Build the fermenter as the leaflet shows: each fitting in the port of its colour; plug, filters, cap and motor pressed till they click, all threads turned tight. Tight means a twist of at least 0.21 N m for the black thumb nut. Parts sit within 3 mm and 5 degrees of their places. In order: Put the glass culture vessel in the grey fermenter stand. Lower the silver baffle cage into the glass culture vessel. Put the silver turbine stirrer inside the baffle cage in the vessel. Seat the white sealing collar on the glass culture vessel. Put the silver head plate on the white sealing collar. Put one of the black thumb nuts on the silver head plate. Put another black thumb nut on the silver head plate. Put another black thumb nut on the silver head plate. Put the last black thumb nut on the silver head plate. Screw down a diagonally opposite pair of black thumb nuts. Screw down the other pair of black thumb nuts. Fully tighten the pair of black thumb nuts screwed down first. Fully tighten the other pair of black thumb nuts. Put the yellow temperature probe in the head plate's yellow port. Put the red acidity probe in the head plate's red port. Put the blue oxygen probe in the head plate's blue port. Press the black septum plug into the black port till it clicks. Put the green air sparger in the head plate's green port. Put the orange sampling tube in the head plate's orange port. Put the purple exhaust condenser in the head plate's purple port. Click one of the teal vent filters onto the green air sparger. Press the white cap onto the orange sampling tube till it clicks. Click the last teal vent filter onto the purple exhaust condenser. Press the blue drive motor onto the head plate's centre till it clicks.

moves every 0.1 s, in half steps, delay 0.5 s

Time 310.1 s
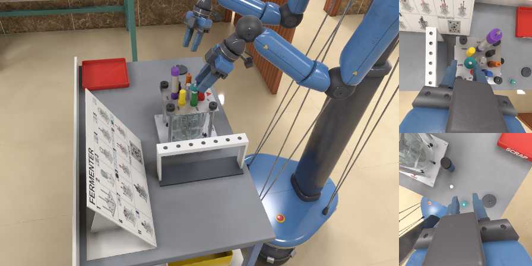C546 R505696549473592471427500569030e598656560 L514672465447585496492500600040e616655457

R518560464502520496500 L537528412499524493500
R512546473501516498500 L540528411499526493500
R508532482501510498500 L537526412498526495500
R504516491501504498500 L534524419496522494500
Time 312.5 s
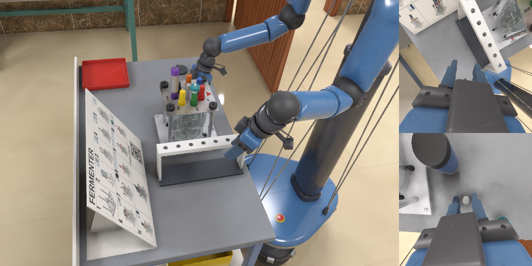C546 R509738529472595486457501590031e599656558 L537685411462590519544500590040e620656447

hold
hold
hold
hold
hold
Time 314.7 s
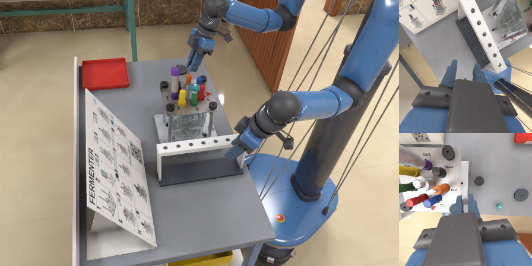C546 R506681503472595486457500590015e587654549 L537685411462590519544500590040e620656447

hold
hold
hold
hold
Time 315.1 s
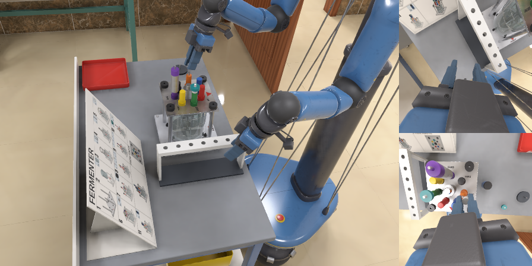C546 R504675491472595486457500590015e580652542 L537685411462590519544500590040e620656447

R502508501
R502516501
R502518501
R501512503
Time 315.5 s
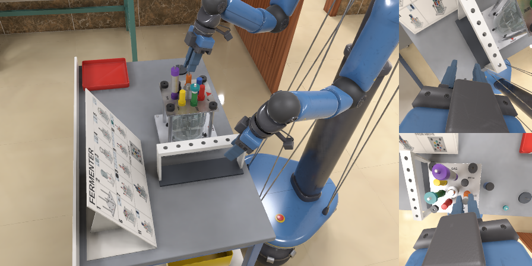C546 R504675490472595486457501590015e580651541 L537685411462590519544500590040e620656447

R499506502
R500502500
hold
hold
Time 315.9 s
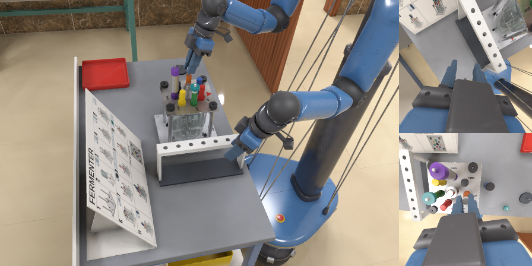C546 R504678491472595486457501590015e581652542 L537685411462590519544500590040e620656447

hold
R500504500
R500510500
R502514501
R502516501
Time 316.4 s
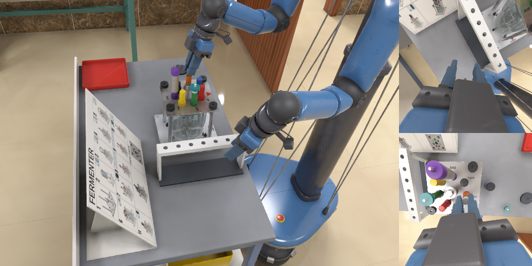C546 R504678491472595486457501590015e581652542 L537685411462590519544500590040e620656447

L500500500
hold
hold
hold
R500516500
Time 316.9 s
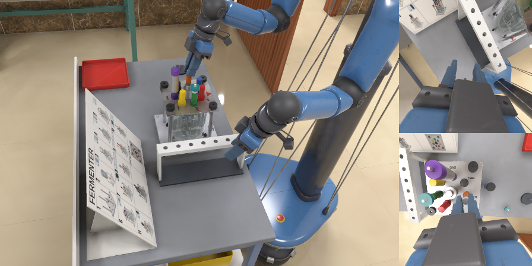C546 R504680491472595486457501590015e582652543 L537685411462590519544500590040e620655447

R500514500
hold
hold
R500510500501500498511
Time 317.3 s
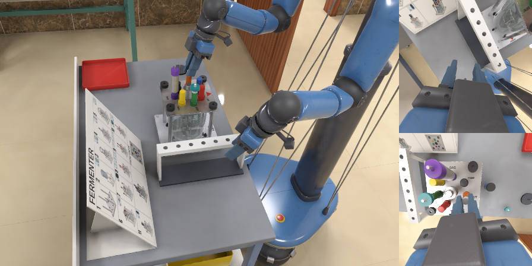C546 R504680491471595486457500590015e582652543 L537685411462590519544500590040e620656447

R500506500
R500504500
hold
R500502500
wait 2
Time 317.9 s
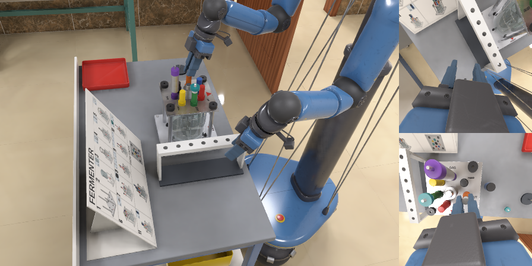C546 R504680491472595486457500590015e581652543 L537685411462590519544500590040e620656447

hold
hold
hold
hold
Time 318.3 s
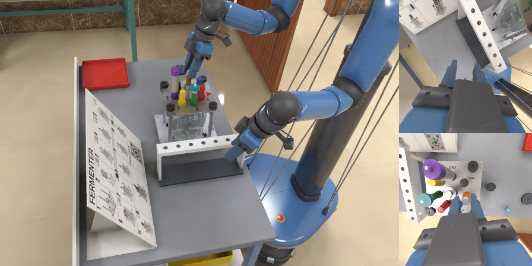C546 R504680491472595486457501590026e582652543 L537685411462590519544500590040e620656447

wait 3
R504478506500500500518
R511462514
R514470533
R515490555
R517516571
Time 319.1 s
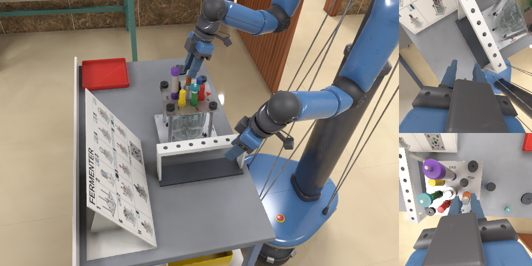C546 R504680491472595486457501590026e582652543 L537685411462590519544500590040e620656447

R517540580
R518556578
R517564575
R516566573
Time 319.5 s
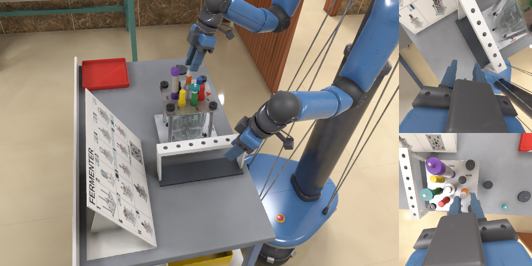C546 R507674496472595486457501590034e584653546 L537685411462590519544500590040e620656447

R517566571
R517568571
R517570571501500498500
R517568571
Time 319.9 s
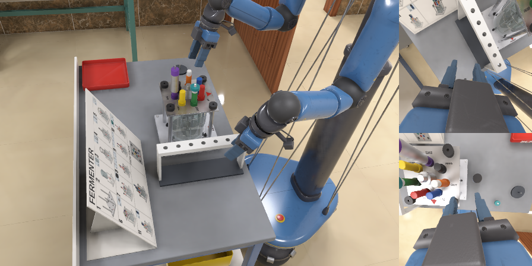C546 R510684513472595486457501590044e596656555 L537685411462590519544500590040e620656447

R517568571
R517566571
R515564568
R515560564502500501500
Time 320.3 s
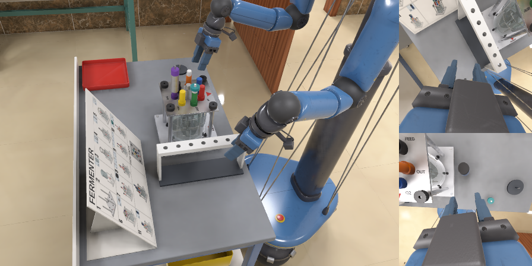C546 R513697527472595486457501590044e604656559 L537685411462590519544500590040e620656447

R512550556
R510538542
R506526527
R502514514
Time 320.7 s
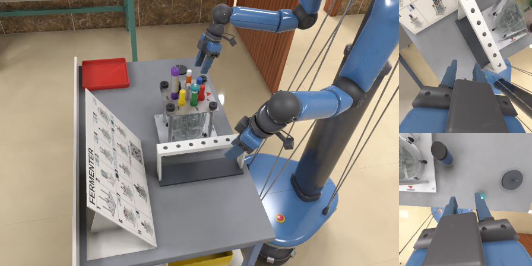C546 R517714545473595486457501590044e613656560 L537685411462590519544500590040e620656447

hold
hold
hold
R496514498502500501500
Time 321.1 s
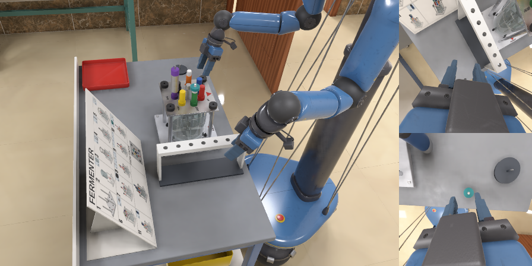C546 R520725555473595486456501590044e614656558 L537685411462590519544500590040e620656447

R491532496
R488540492
R488540492
R491532496500502500500
R493522497
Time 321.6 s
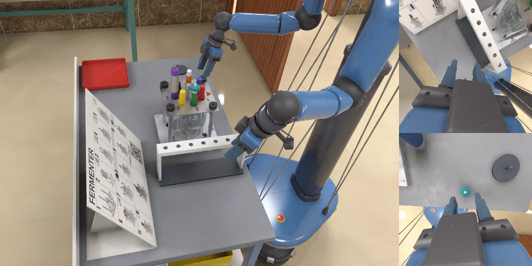C546 R520726556473595486457501590044e614656558 L537685411462590519544500590040e620656447

R496510498
hold
hold
hold
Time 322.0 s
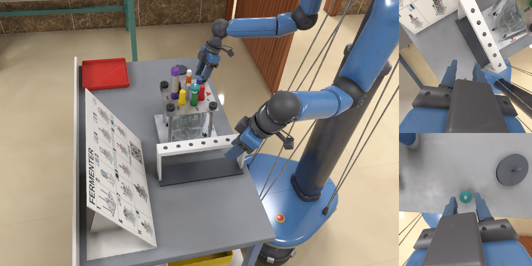C546 R517735555473595487457500590044e610656559 L537685411462590519544500590040e620656447

R500500500500500500460
R500500500500500500460
R500500500500500500460
R500500500500500500464
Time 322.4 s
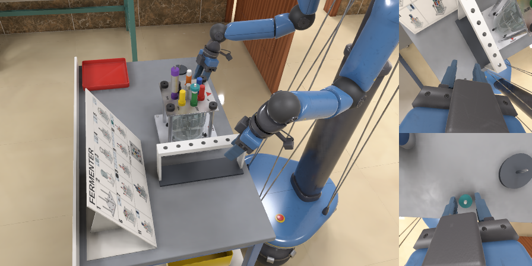C546 R517737555472595487457500590044e609656559 L537685411462590519544500590040e620656447

hold
hold
hold
hold
hold
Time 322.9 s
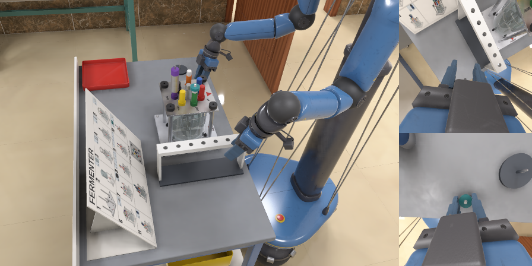C546 R517737555472595487457500590030e609656559 L537685411462590519544500590040e620656447

hold
R498474495
R496446485
R490428465
R483420444
R480418432
R478422427
R478424427
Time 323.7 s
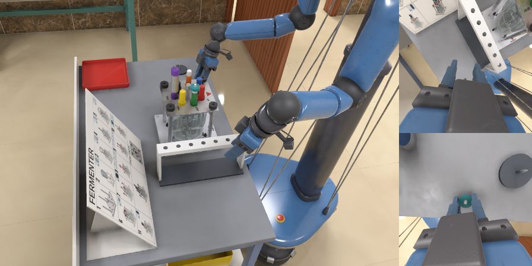C546 R516733554472595487457500590029e610656559 L537685411462590519544500590040e620656447

R478424427
R476424426
R476424426
R478424427
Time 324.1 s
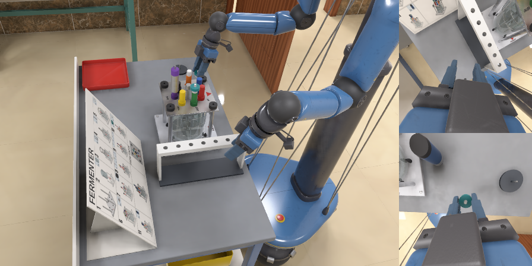C546 R513715541472595488457499590029e607656560 L537685411462590519544500590040e620656447

R478424427
R478422427
R478422427
R477424428
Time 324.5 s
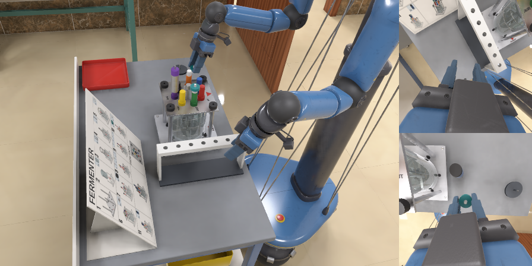C546 R508701527472595488457499590029e600656558 L537685411462590519544500590040e620656447

R478424427
R479424425
R479428425
R477442424
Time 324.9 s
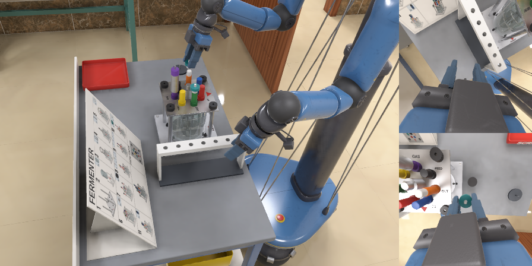C546 R504684511472595487457500590029e587655551 L537685411462590519544500590040e620656447

R479458429
R482478442
R487496459
R496502480
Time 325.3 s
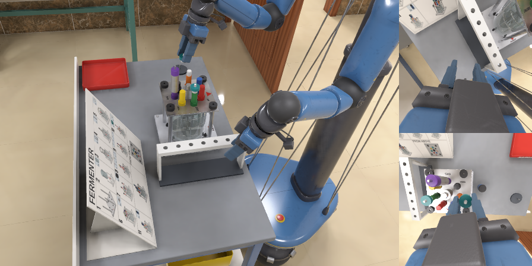C546 R498665492472595487457500590029e571647536 L537685411462590519544500590040e620656447

R500498496
hold
hold
R499510502
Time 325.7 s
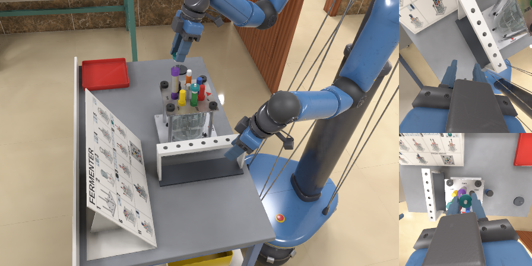C546 R494657479473595488457500590029e565642529 L537685411462590519544500590040e620656447

R497518501
R497518501
R499512502
R502506501
